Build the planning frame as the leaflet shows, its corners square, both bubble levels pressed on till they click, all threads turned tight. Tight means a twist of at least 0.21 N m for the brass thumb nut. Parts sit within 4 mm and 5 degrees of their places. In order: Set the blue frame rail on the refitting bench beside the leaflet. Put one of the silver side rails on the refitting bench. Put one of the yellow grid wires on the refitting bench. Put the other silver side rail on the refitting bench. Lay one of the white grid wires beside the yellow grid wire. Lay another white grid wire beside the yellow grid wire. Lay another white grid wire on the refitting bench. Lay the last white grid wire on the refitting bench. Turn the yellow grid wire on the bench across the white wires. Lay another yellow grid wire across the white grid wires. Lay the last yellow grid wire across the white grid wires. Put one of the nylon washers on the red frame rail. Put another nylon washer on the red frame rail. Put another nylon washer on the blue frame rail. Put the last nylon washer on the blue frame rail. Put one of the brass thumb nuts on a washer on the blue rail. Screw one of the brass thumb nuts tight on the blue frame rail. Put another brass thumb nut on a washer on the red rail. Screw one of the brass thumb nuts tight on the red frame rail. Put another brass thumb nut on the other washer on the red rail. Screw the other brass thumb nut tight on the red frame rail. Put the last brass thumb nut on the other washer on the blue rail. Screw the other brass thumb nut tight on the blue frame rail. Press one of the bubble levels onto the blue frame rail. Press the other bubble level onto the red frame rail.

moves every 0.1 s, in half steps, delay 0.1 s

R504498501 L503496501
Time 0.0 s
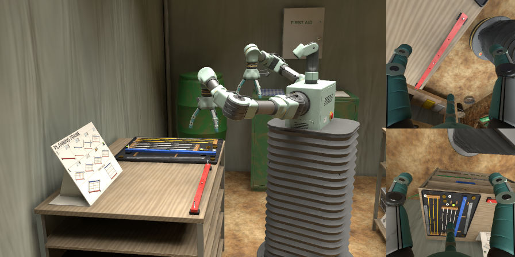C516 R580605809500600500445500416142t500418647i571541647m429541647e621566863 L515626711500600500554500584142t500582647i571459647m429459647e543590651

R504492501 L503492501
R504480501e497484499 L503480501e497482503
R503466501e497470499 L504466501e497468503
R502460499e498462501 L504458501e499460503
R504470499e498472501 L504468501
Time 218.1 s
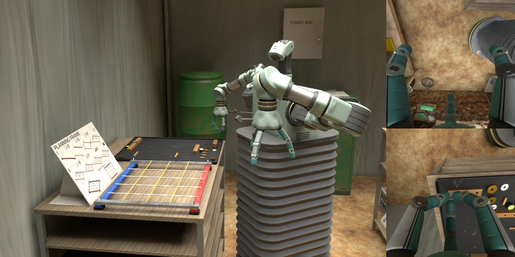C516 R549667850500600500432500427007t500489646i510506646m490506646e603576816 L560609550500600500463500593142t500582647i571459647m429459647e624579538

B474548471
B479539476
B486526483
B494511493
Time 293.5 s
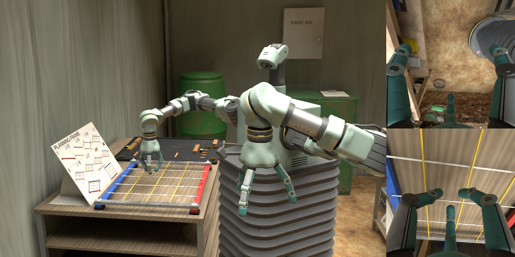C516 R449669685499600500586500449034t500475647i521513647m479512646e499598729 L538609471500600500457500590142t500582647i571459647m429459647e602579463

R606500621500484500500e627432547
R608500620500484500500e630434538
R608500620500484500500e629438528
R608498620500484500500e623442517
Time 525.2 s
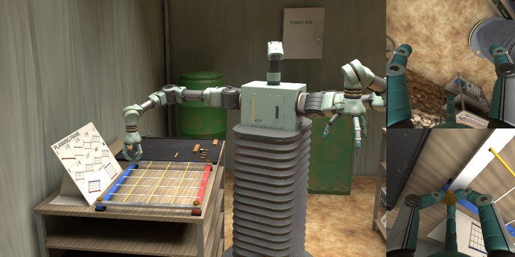C516 R417678748500600500497500400019t500481646i516507646m487509646e466600795 L640609596500600500414500550142t500582647i571459647m429459647e697579626

R503496501500576500500
R503496501500582500500t501529482
R503496503500562500500t501529482
Rt501529482i467483475m521473479
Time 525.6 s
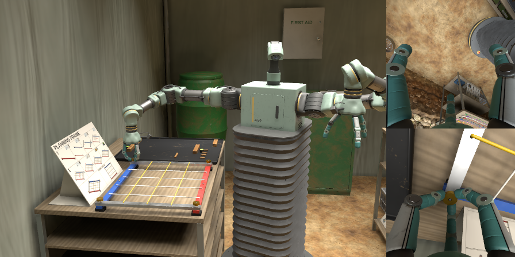C516 R417678748500600500460500408020t500481646i517506646m487510646e466600795 L640609596500600500414500550142t500582647i571459647m429459647e697579626

Rt501529482m520472480
Rt501529482i466485475m519472480
Rt502529482
Rt502529482m519471480
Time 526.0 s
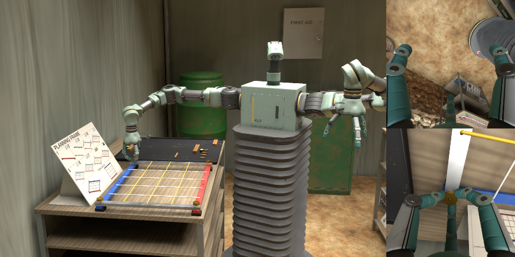C516 R417678748500600500452500412020t500481646i517506646m488510646e466600795 L640609596500600500414500550142t500582647i571459647m429459647e697579626

Rt501516493i481491490m511484492
Rt500499500i500499500m501500500
Rt500498500i501500500m499500500
Rt500497500i502501500m498500500
Rt500497499i502501499m497500499
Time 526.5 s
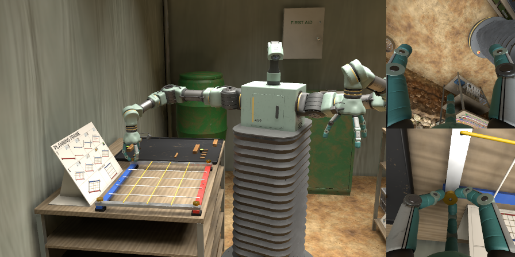C516 R417677748500600500451500413024t500479647i519507647m487513647e466600795 L640609596500600500414500550142t500582647i571459647m429459647e697579626

Rt500496500i504504500m493501500
Rt500497500i503504500m491500500
Ri502504500
R502490499m497500500
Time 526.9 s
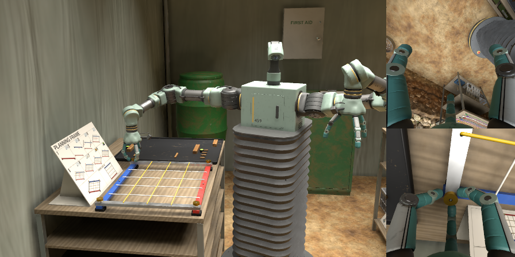C516 R417677749501600500451500413033t500475646i522510646m480513646e467600795 L640609596500600500414500550142t500582647i571459647m429459647e696579626

R502478499i500502500
R500466506501492502500t500496500i503503500m497502500
R497458518501480502500
R494458533503460503500
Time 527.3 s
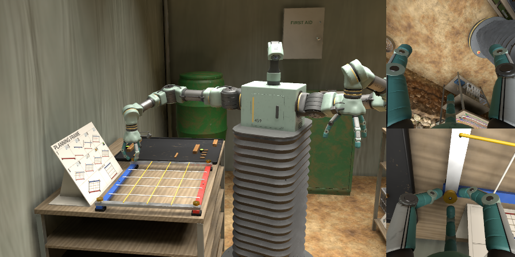C516 R417675749500600500452500413037t500473646i523513646m477514646e467600796 L640609596500600500414500550142t500582647i571459647m429459647e696579626

R489460550505436503500
R484472568509410503500e512498525
R480484586514390504500e516498529
R477494598518376503500e518498530
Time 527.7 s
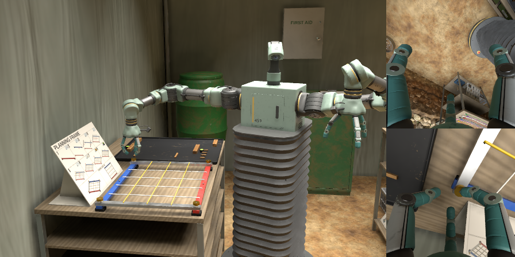C516 R415669757498600503487503401043t500471646i526514646m474515646e470599800 L640609596500600500414500550142t500582647i571459647m429459647e696579626

R474498603519368500500e518496530
R474498603520366498500
R474500603522366495500
R476500602523366493500
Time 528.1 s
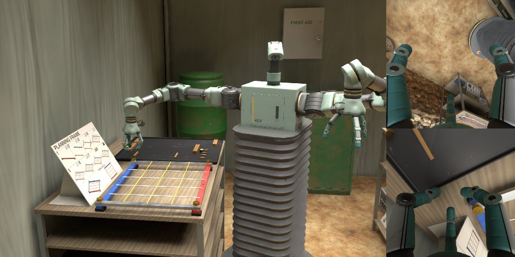C516 R411669771494599509547511413043t500470646i526514646m474515646e472598804 L640609596500600500414500550142t500582647i571459647m429459647e696579626

R477500604527366491500
R477500604528366489500e514488518
R474500603530366488500e514492517
R474500603531368484500e513492513
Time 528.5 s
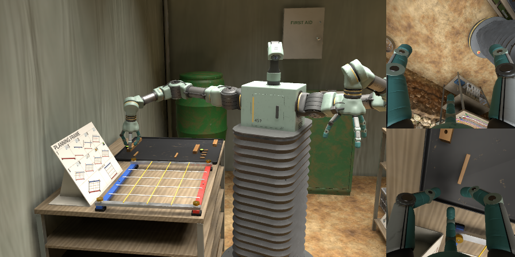C516 R407669788489598516594516470043t500470646i526514646m474515646e475595808 L640609596500600500414500550142t500582647i571459647m429459647e696579626

R474500603532368481500e509492510
R477500604534370481500e507490508
R477500604535370478500e506492506
R477500604536370476500e503496503
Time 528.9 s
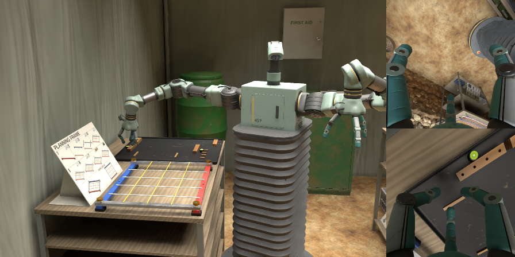C516 R402670805484596523590505542043t500470646i526514646m474515646e477594810 L640609596500600500414500550142t500582647i571459647m429459647e696579626

R474500603539372473500
R476500600539376473500
R476502594539384473500
R481500584536398474500
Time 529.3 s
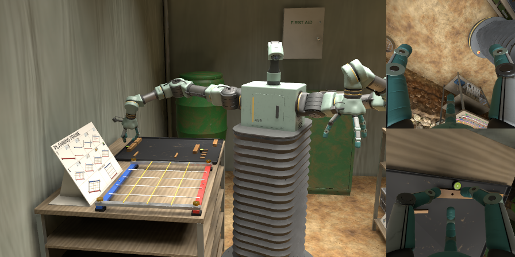C516 R398671822479593529540481590043t500470646i526515646m474515646e477594810 L640609596500600500414500550142t500582647i571459647m429459647e696579626

R485500570531414477500
R489500552522438484500
hold
R497498511505484496500
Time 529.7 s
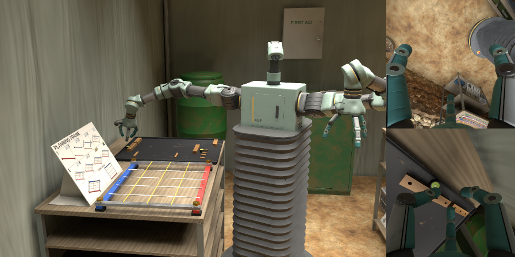C516 R395671834475591534488463592043t500470646i526515646m474515646e476595808 L640609596500600500414500550142t500582647i571459647m429459647e696579626

hold
R503496501
hold
hold
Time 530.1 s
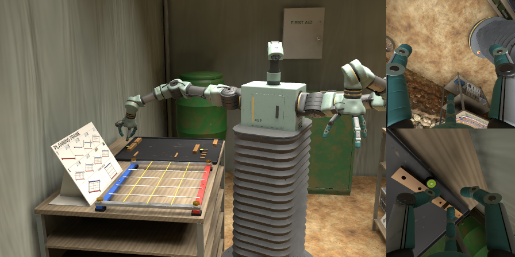C516 R394671835475591534481461590043t500470646i526515646m474515646e475595808 L640609596500600500414500550142t500582647i571459647m429459647e696579626

R504504501
R505514503
R505524503
R503528503
R503528503
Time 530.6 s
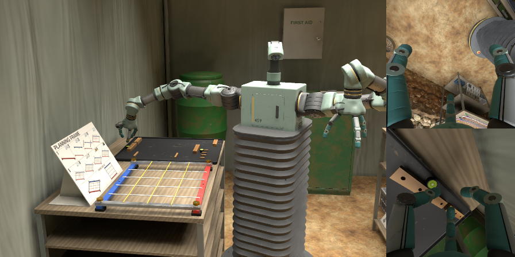C516 R395674836475591534481461590043t500470646i526515646m474515646e475596808 L640609596500600500414500550142t500582647i571459647m429459647e696579626

R503526503
R503522501e494514496
R503516501e496514495
R501508497
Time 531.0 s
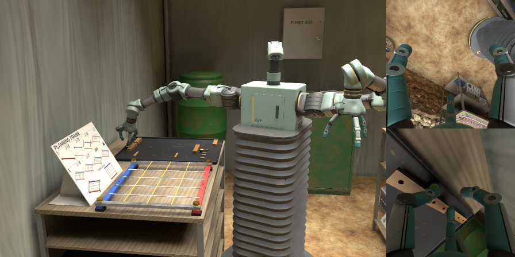C516 R395679836475591534481461590043t500470646i526515646m474515646e474598806 L640609596500600500414500550142t500582647i571459647m429459647e696579626

R499502492
R498498486t500498501
R495498478
R495498472
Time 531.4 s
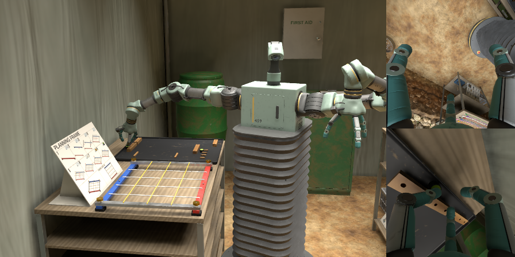C516 R394679835474591534481461590042t500472646i526515646m474515646e474599806 L640609596500600500414500550142t500582647i571459647m429459647e696579626

R496498468t500497501
R497498463
R496498461t500496501
R495498459
